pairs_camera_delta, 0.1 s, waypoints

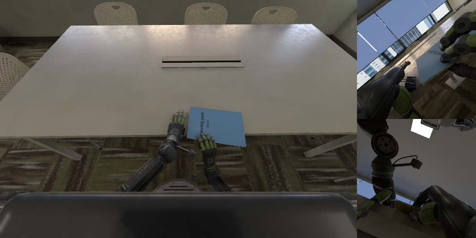R 106 96 674, -32 -86 40, 5 -44 -90, 8, tips 18 38 125, 21 54 122, 4 67 125, -13 68 122, -28 70 109. L 11 65 747, 10 11 99, -21 97 -8, 96, tips 15 36 106, 27 -143 97, 4 -153 102, -17 -145 97, -37 -121 89. Base. Head 0 57. Camera 1379, 0 -54 -84

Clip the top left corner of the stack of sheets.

R: position x=-1 y=+0 z=+1 rotation rx=-0.2 ry=-0.1 rz=-0.3 grip=-8 thumb thumb_x=+1 thumb_y=+3 thumb_z=-1 index index_x=+0 index_y=-3 index_z=-1 middle middle_x=+0 middle_y=+0 middle_z=+0 ring ring_x=+0 ring_y=+0 ring_z=+0 little little_x=+0 little_y=+0 little_z=+0 | L: position x=-2 y=+3 z=+5 rotation rx=-0.1 ry=-0.1 rz=+0.0 grip=-1 thumb thumb_x=+0 thumb_y=+0 thumb_z=+0 index index_x=+0 index_y=+0 index_z=+0 middle middle_x=+0 middle_y=+1 middle_z=+1 ring ring_x=+0 ring_y=+1 ring_z=+0 little little_x=+0 little_y=-1 little_z=-1 | head pan=-0.1 tilt=+0.0
